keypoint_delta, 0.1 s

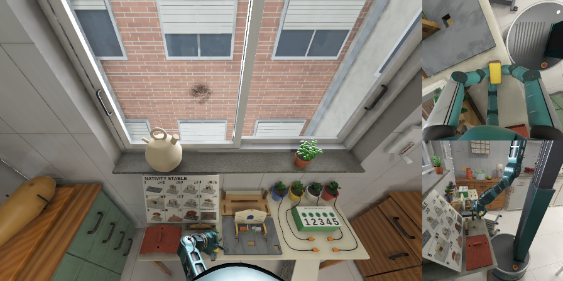R 15 961 221, 25 97 2, -78 22 -59, 19, tips 0 -14 152, 21 12 152, -13 7 151. Base. Head 25 43. Camera 999, 0 68 73, 100 0 0

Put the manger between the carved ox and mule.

R500486500488503491512497509t500511495i482490491m512494493 B500500500
